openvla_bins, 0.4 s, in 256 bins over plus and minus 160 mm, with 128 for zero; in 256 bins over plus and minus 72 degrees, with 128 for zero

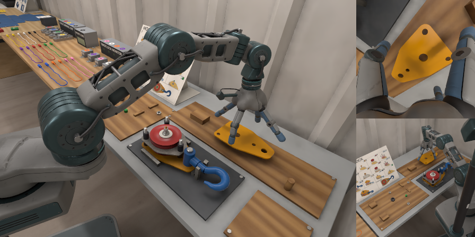R 242 36 743, 6 86 51, 71 -39 58, 160, tips 0 -90 157, 123 0 139, 0 89 158, -124 0 138. Base. Camera 540, 5 -80 -60

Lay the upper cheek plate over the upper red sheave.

126 148 143 128 128 128 230 128 133 129 128 128 128 128 125 129 128 128 128 128 128 128
